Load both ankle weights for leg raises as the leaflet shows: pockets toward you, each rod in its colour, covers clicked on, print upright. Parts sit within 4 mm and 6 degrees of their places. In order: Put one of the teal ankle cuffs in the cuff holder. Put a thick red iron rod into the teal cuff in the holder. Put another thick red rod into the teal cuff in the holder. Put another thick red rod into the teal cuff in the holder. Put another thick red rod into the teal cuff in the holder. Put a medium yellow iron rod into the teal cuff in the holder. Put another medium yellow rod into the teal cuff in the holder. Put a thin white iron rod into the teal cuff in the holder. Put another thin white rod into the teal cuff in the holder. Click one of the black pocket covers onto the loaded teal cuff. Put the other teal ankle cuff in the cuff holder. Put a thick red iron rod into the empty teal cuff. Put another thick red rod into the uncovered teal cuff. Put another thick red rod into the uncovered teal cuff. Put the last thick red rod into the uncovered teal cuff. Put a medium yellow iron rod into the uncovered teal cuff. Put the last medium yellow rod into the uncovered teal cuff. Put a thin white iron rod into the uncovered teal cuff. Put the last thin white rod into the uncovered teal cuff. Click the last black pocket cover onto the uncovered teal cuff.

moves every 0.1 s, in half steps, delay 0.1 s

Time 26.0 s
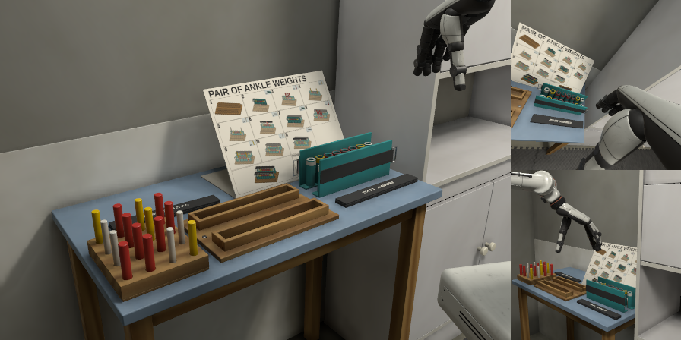C523 R602558522500600500482500598136t521485675i530648677m506649678r482650673l460647646e635492390

hold
R502500500 B505502500
B517508500
B531514500
B538517500
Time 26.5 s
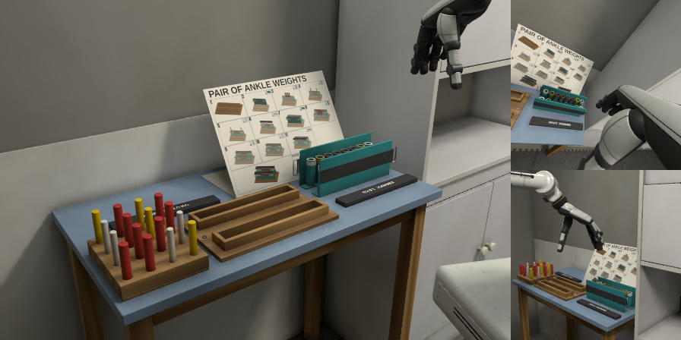C523 R598557528499600500482499598136t521484675i530648677m506649678r482650673l460647646e630492396

B536516500
B525512500
R503496495 B511505500
hold
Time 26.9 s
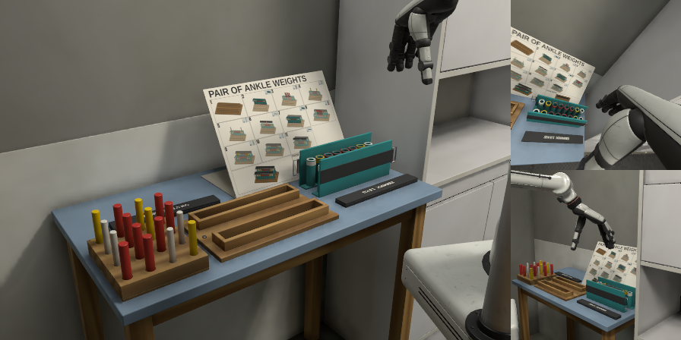C523 R590558540500600499482501598136t521484675i530649677m506649678r482650673l460647646e623492407

hold
hold
hold
hold
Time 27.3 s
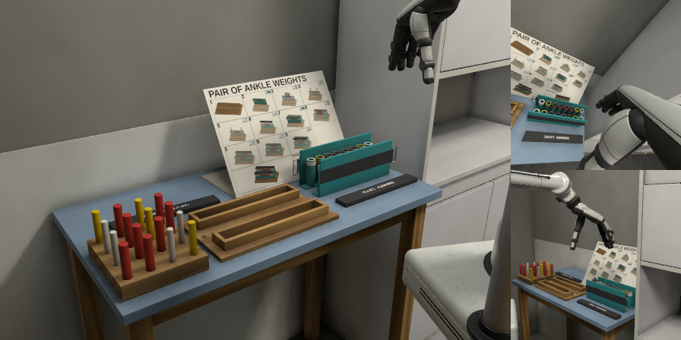C523 R591558539500600500482500598136t521484675i530648677m506649678r482650673l460647646e623492406

hold
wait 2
Ri501500500m501500500r500485502l500497502
Ri503500500m502500500r501441491l502469509
Ri503500500m503500500r502416458l509424494
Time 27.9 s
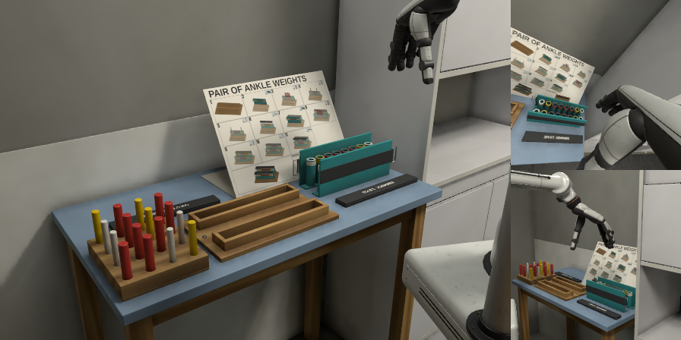C523 R591558539500600500482500598136t521484675i530648677m506649678r482646673l460646646e623492406

Rr503430425l510414454
Rr502469435l506446436
Ri501500500r501494466l501486452
Rr501500492l501501482
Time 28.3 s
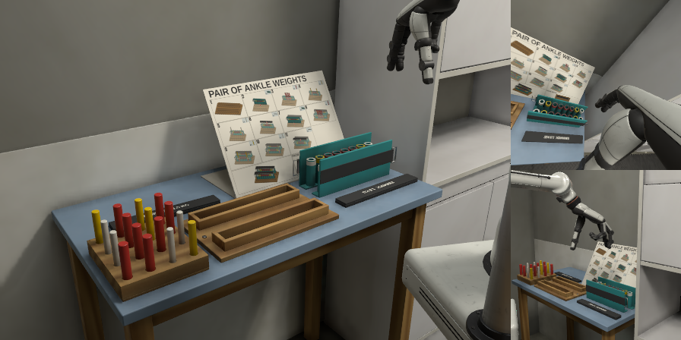C523 R591557539500600500482500598136t521484675i533648677m509649678r485557599l469553599e623492406

Ri500498501r501500497l501501491
R498502502500504500500t500506501i500491501m500494500
R495506505500512500500t500511502i500486501m500488500
R491512510500520500500t500512501i500488500m500488500
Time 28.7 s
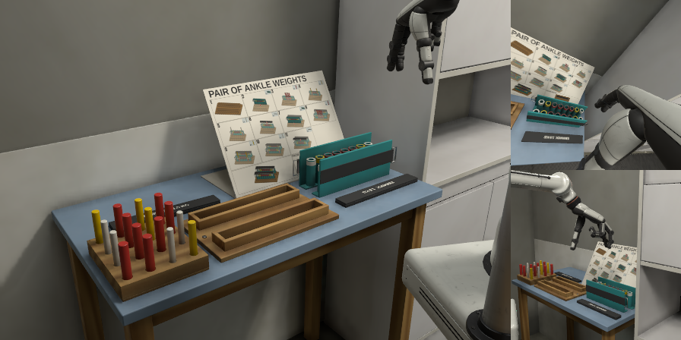C523 R591558539500600500485500599134t521488676i533641679m509646678r486557594l470555585e624492407

R488518514500528500500t500513500i500490499m500488500
R485522517500534500500t500510500i500489500m500488500
R483520519500536500500t500511500i500488500m500488500
R483520519500536500500t500512500i500487500m500488500
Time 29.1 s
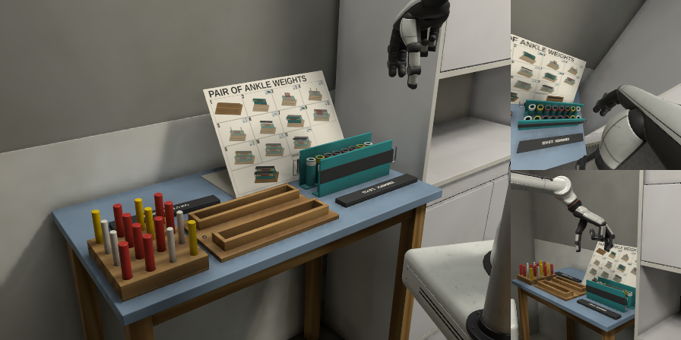C523 R588562542499600499507501600103t521503677i533626678m509629678r486557594l470555585e624491413

R483520519502536500500t500511500i500488500m500488500
R483522519502536500500t500510500i500488500m500488500
R483522517500536500500t500509500i500488500m500488500
R483520517500534498500t500510500i500488500m500488500
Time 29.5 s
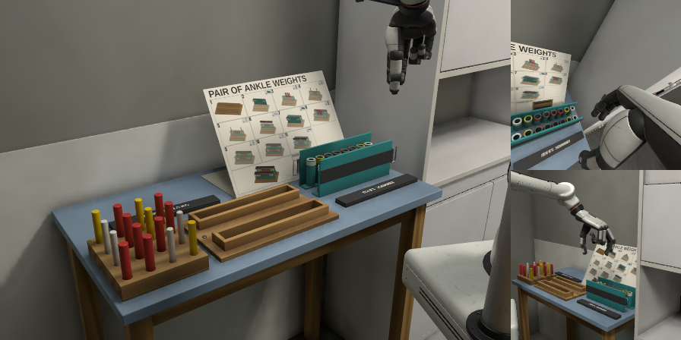C523 R584566546499600500532500595077t522515677i533612678m509616678r486557594l470555585e622490420

R483522519500536498500t500510500i500488500m500488500
R485522519500536500500t500510500i500495500m500488500
R485522519500536500500t500510500i500495500m500495500
R485522517500536500500t500510500m500495500
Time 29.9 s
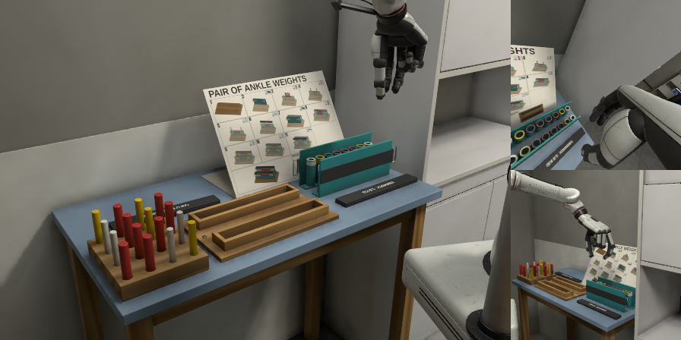C523 R580571550500600500556500583050t522528677i533598678m509600678r486557594l470555585e616490431

R485522517500534500500t500509498i500492499m500495498r500500498l500501498
R487522516500534500500t500501500i500499500m500498500r499500500l500501500
R486520514500534500500t500505499i500498499m500498499r499500500
R488520512500536500500t501517496i499493498m500493498r500501497l501500498
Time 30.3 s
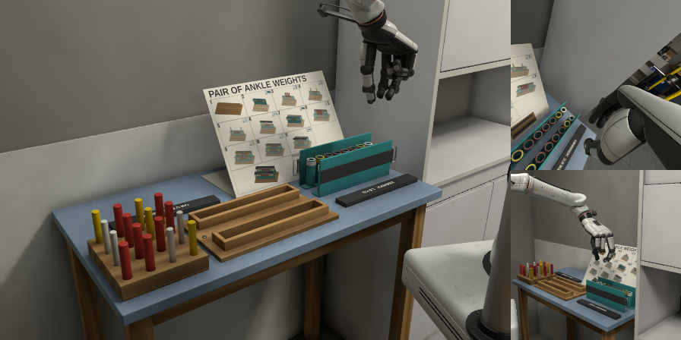C523 R576577555500600500579500561035t522537676i533593678m509595677r486557593l469556584e607493446

R489522510500536500500t500501500i500502500m500501500r501500500l501499500
R489522510498536500500r500500501
R491522510498536500500
R493522507500536500500m500501501l500500501
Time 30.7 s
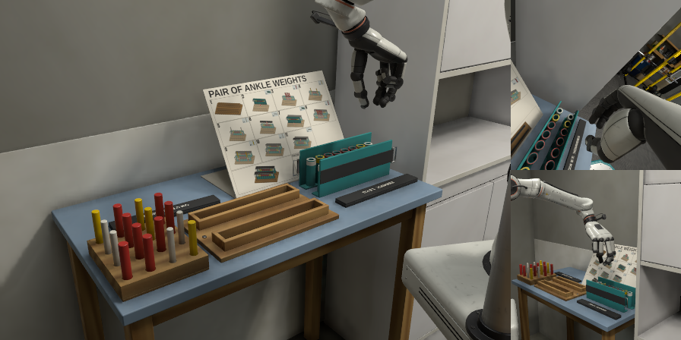C523 R574581557500600500592500540030t522542676i533593677m509594677r486557593l470555584e601496454

R493522505500536500500
R494520503500534500500
R496520503500534500500
R498520500500536500500
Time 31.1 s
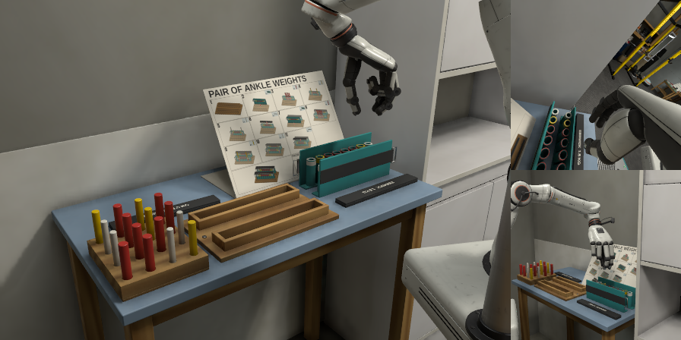C523 R572586558500600501599500510035t521539676i533595678m509595678r486557594l470555585e594504466

R498522498498536500500
R498522498498536502500
R498522498500536502500
R500520498500536500500
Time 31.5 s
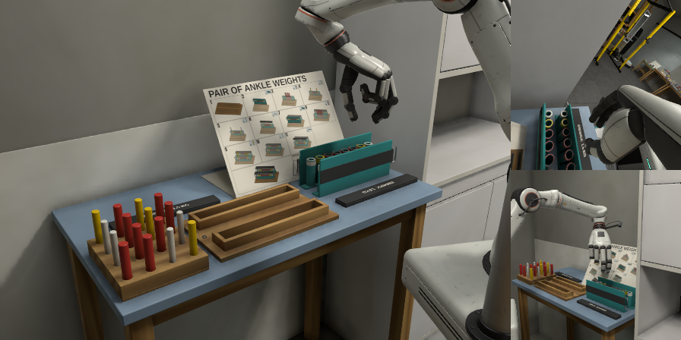C523 R571591559500600500599500485035t521539676i533595678m509595678r486557594l470555585e591508472

R500520498500536500500
R498520498500536500500
R498522498500536500500
R500522498498534502500
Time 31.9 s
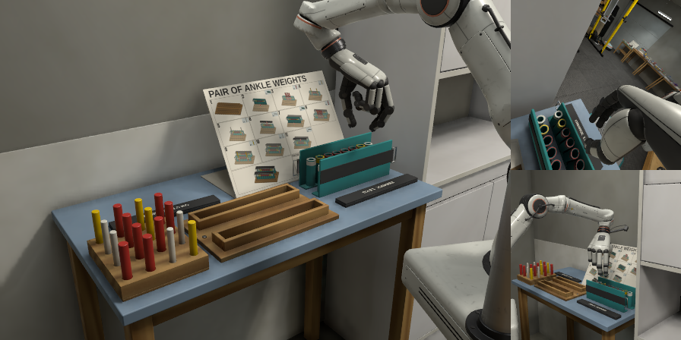C523 R569596559501600500589499455035t521539676i533595678m509595678r486557594l470555585e588517481

R500520498498534502500
R500520498500536502500
R498520498500536500500
R500520498500534500500
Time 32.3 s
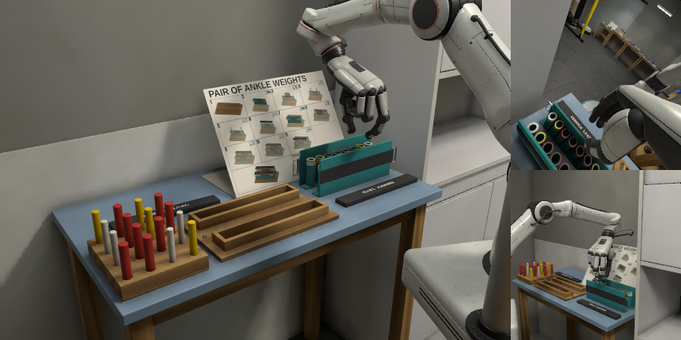C523 R569601558500600500574500432035t521539676i533595678m509595678r486557594l470555585e588523487

R500520498500532502500
R500520498500524502500
R500524498500514502500
R502520498
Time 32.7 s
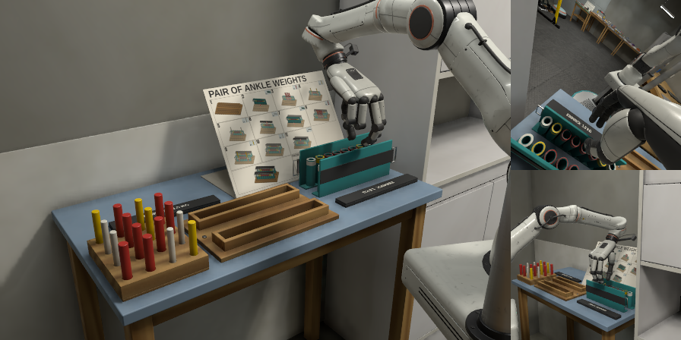C523 R568606558501600500558500418035t521539676i533595678m509595678r486557594l470555585e589527491

hold
hold
hold
hold
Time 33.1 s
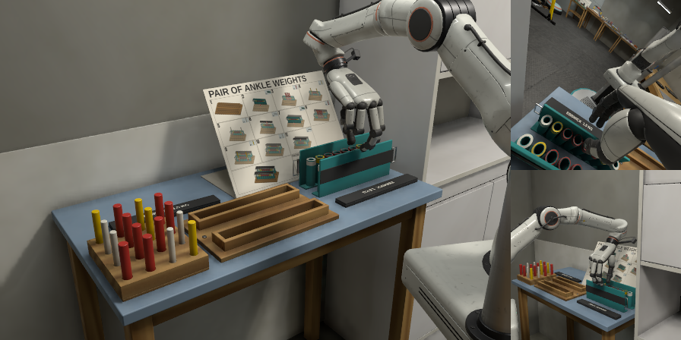C523 R568608558500600500557500418035t521539676i533595678m509595678r486557594l470555585e589526491

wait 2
R506496497
hold
R504498497
hold
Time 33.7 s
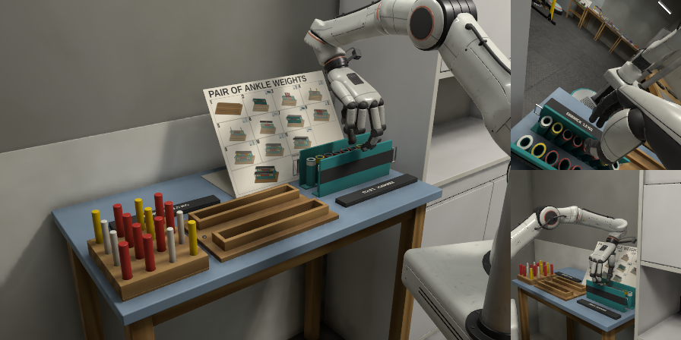C523 R568608558500600500557500418035t521539676i533595678m509595678r486557594l470555585e589526491

hold
R498506498t500503500i500498500m500497500
R495516497t500504500i500496500m500495500
R495520497t500504500m500495500
R500518498t500504500i500496500m500495500
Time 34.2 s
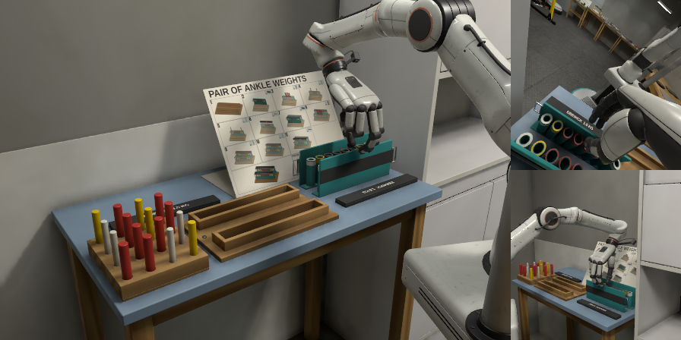C523 R567611558500600500557500418028t522542676i533592678m509591678r486557594l470555585e588527491

R502514500i500496500m500495500
R502512500t500503500i500496500m500495500
R504510499t500503500i500496500m500495500
R504508497t500503500i500496500m500495500
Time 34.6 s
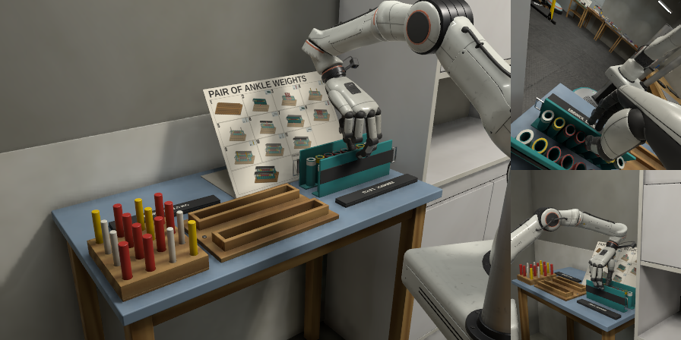C523 R567615558500600500557500418019t522546676i533587678m509584678r486557594l470555585e588528492

R502504498t500503500i500496500m500495500
R502502498t499503500i500496500m500495500
Rt499504500i500496500m500495500
Rt500504500i500496500m500495500
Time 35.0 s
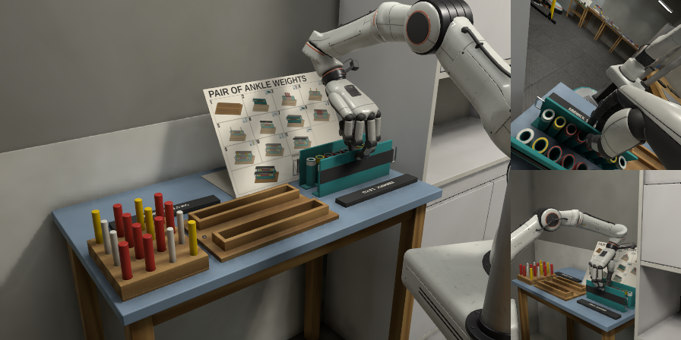C523 R567616558500600500557500418010t521549676i534582678m509578678r486557594l470555585e588528492

Rt500499500i500496500m500498500
Ri500496500m500500499
Ri500495500
Ri500495500m500501500
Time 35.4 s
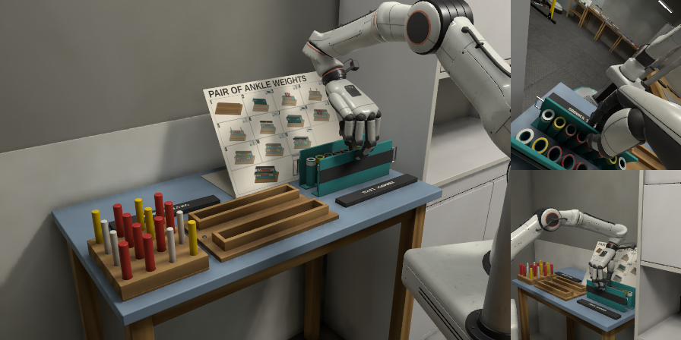C523 R567616558500600500557500418007t521549676i534577678m509577678r486557594l470555585e588528492

Rt500503500i500500499m500499500
R502494498t501508498i499499499m500497499r500500497l500501498
R502478498t501513496i499497498m500494497r500500496l501500496
R501456496500498500500t501512496i499495498m500494497r500500496l501501496
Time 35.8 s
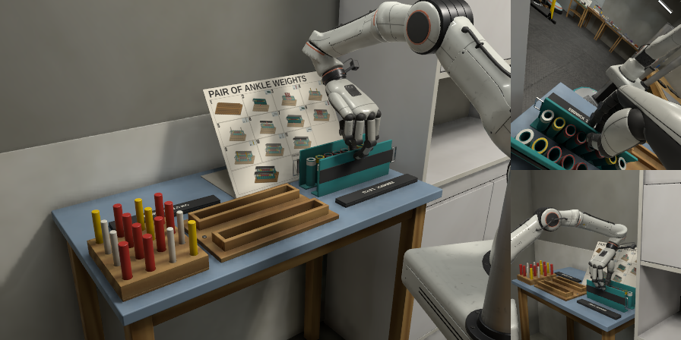C523 R567614558500600500557500418003t522552676i533576678m509576677r486557592l470556583e588527491

R499434484500490500500i499494498r500500496l501501496
R499424470502480500500r500500496l501501496
R497440456502470500500r500501496
R495466448500466500500m499494498r500501496l500501497
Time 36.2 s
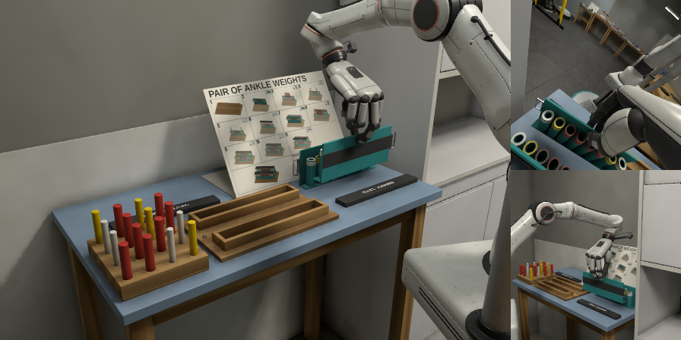C523 R567600552499600501568501427002t522553675i534576677m509575677r486557587l470557578e589518483

R497488444500464500500r500501496l500501497
R497496446502464500500
R495496446500464500500r500501496l500501497
R495496446500464502500
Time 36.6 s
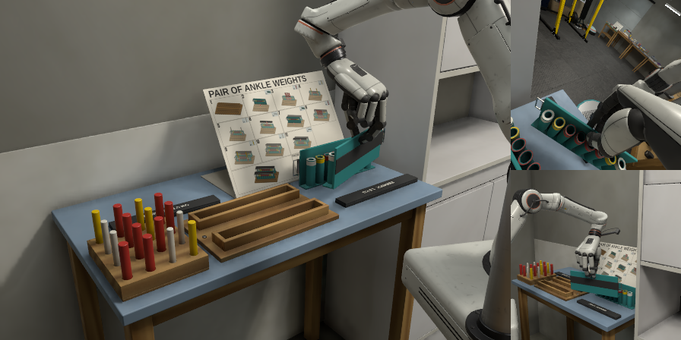C523 R566599541498600502586502448001t522552676i533575677m509575678r486558582l469558575e591507469

R497496446500464502500
R497496446500464500500r499502499l500501499
R497496448500464500500
R497496448500466502500
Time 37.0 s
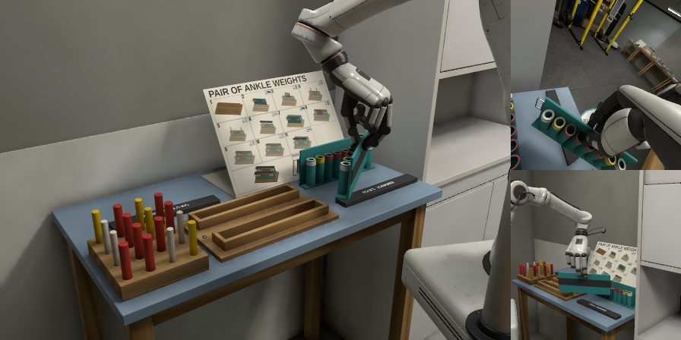C523 R564599529497600502597504474002t522552676i533575677m509575678r486560580l469560573e595499456

R497496446500466502500r500502499
R497496446500464502500
R497496448500464502500
R497496448500466502500
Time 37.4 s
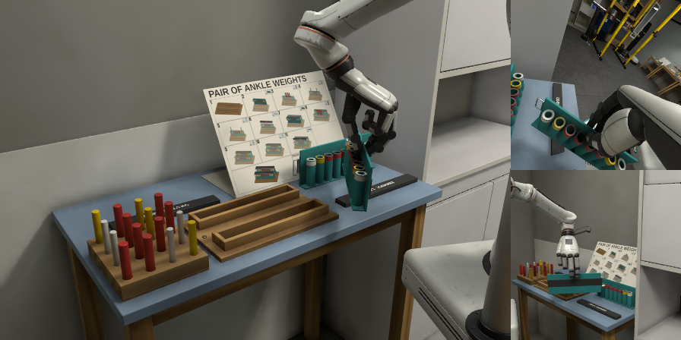C523 R563599518495600502600505501002t522552676i533575677m509575678r486561579l469560572e601494444

R495498448498464502500
R496498452498464502500
R493496457500464502500
R489496459500464502500
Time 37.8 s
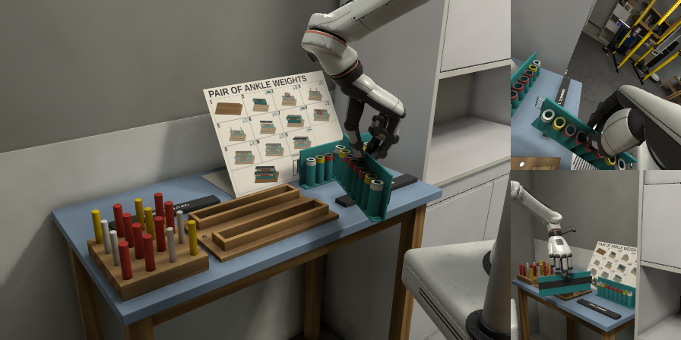C523 R562599507493600500595507529002t522552676i533575677m509575678r486561579l469560572e610491433

R484498466498466502500
R481498473498466502500
R476496480498464502500
R473496484498464502500
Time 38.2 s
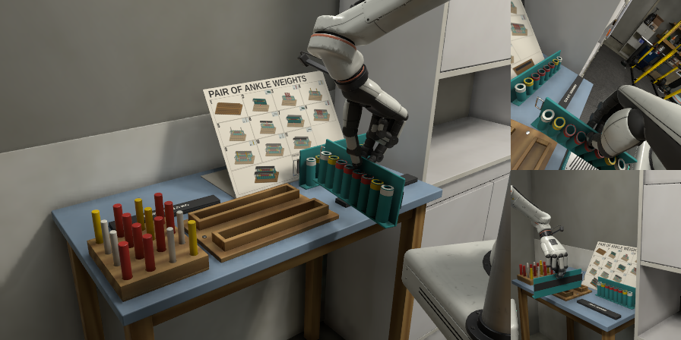C523 R558599501492600498586508550002t522552676i533575677m509575678r486561579l469560572e615490429

R468498491499464504500
R465498498499464504500
R460498503498464502500t500510497m500495497
R457498507498466502500
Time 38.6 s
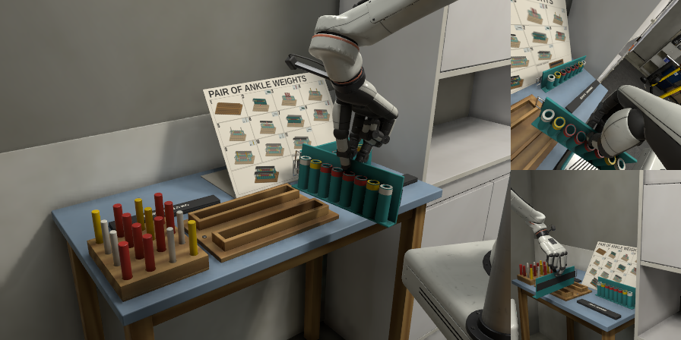C523 R550599500492600495568509573002t522552676i533575677m509575678r486561579l469560572e618490427

R454498514499466504500
R451496520499464504500
R447496525499464504500
R446496527499464504500
